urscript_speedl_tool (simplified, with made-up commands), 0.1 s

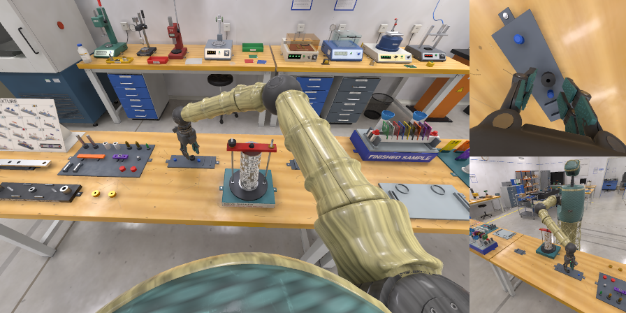R -239 715 719, 0 100 -1, 73 0 69, 50. Base. Head -15 46. Camera 781, 0 72 69, 100 0 0

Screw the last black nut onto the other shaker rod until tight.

speedl(in_tool([0.002, 0.003, 0.064, -0.05, 0.05, -0.01]), a=5)
rq_move(155)
set_base([0.000, 0.000, 0.00])
set_head([0.00, 0.00])
